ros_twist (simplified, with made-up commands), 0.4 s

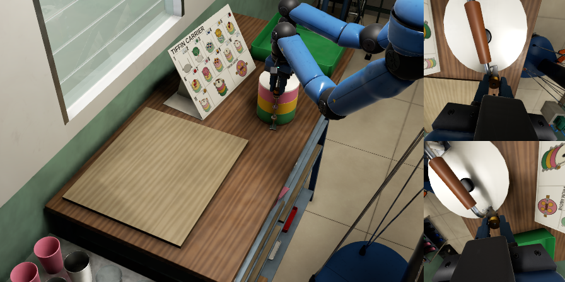R 663 -140 1037, 0 0 -100, 98 19 0, 25. L 568 12 1037, 0 0 -100, -98 -20 0, 25. Base. Camera -257 1217 2122, 50 -53 -68, -72 -69 0

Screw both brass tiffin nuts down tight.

right_twist: {linear: {x: 0.000, y: 0.000, z: 0.000}, angular: {x: 0.01, y: 0.00, z: -0.84}}
right_gripper: {position: 0.040}
left_twist: {linear: {x: -0.001, y: 0.001, z: 0.000}, angular: {x: 0.00, y: 0.00, z: -0.87}}
left_gripper: {position: 0.040}
cmd_vel: {linear: {x: 0.000, y: 0.000}, angular: {z: 0.000}}
